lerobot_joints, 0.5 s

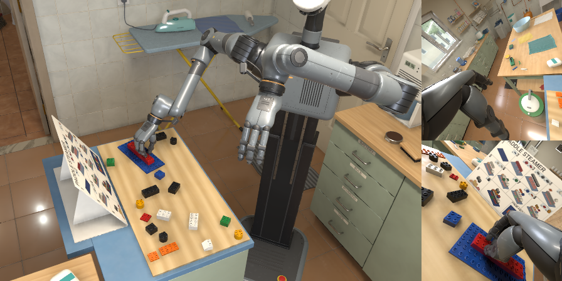R joints -62 51 11 113 22 -20 45, 235 -559 60, 3 1 -100, 90 -43 2, 6, tips 17 33 123, 25 58 125, 6 52 125, -13 40 66. L joints 104 40 -62 76 -107 91 -124, 592 -45 538, 0 0 -100, -100 0 0, 96, tips 17 13 122, 29 -106 123, 6 -107 125, -18 -107 121. Torso joints 830. Camera 1415 114 1191, -75 -25 -62, -35 93 5
{"right_j1.pos": -61.8, "right_j2.pos": 50.9, "right_j3.pos": 11.1, "right_j4.pos": 113.4, "right_j5.pos": 22.3, "right_j6.pos": -19.8, "right_j7.pos": 45.0, "right_grip.pos": 6, "right_thumb_x.pos": 17.2, "right_thumb_y.pos": 32.5, "right_thumb_z.pos": 123.5, "right_index_x.pos": 24.5, "right_index_y.pos": 58.3, "right_index_z.pos": 124.5, "right_middle_x.pos": 5.6, "right_middle_y.pos": 52.2, "right_middle_z.pos": 124.6, "right_ring_x.pos": -13.1, "right_ring_y.pos": 40.3, "right_ring_z.pos": 66.3, "left_j1.pos": 103.7, "left_j2.pos": 39.7, "left_j3.pos": -62.0, "left_j4.pos": 75.5, "left_j5.pos": -107.2, "left_j6.pos": 90.7, "left_j7.pos": -123.6, "left_grip.pos": 100, "left_thumb_x.pos": 16.9, "left_thumb_y.pos": 12.6, "left_thumb_z.pos": 122.0, "left_index_x.pos": 29.1, "left_index_y.pos": -106.0, "left_index_z.pos": 123.5, "left_middle_x.pos": 5.6, "left_middle_y.pos": -106.9, "left_middle_z.pos": 124.6, "left_ring_x.pos": -18.0, "left_ring_y.pos": -107.0, "left_ring_z.pos": 121.0, "t1.pos": 830.2}

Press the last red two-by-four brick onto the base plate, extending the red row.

{"right_j1.pos": -61.8, "right_j2.pos": 50.9, "right_j3.pos": 11.1, "right_j4.pos": 113.4, "right_j5.pos": 22.3, "right_j6.pos": -19.8, "right_j7.pos": 45.0, "right_grip.pos": 0, "right_thumb_x.pos": 17.3, "right_thumb_y.pos": 41.1, "right_thumb_z.pos": 123.5, "right_index_x.pos": 24.4, "right_index_y.pos": 52.1, "right_index_z.pos": 124.6, "right_middle_x.pos": 5.6, "right_middle_y.pos": 51.6, "right_middle_z.pos": 124.4, "right_ring_x.pos": -13.4, "right_ring_y.pos": 41.0, "right_ring_z.pos": 65.6, "left_j1.pos": 103.7, "left_j2.pos": 39.7, "left_j3.pos": -62.0, "left_j4.pos": 75.5, "left_j5.pos": -107.2, "left_j6.pos": 90.7, "left_j7.pos": -123.6, "left_grip.pos": 100, "left_thumb_x.pos": 16.8, "left_thumb_y.pos": 12.6, "left_thumb_z.pos": 122.0, "left_index_x.pos": 29.1, "left_index_y.pos": -106.0, "left_index_z.pos": 123.5, "left_middle_x.pos": 5.6, "left_middle_y.pos": -106.9, "left_middle_z.pos": 124.6, "left_ring_x.pos": -18.0, "left_ring_y.pos": -107.0, "left_ring_z.pos": 121.0, "t1.pos": 830.2}
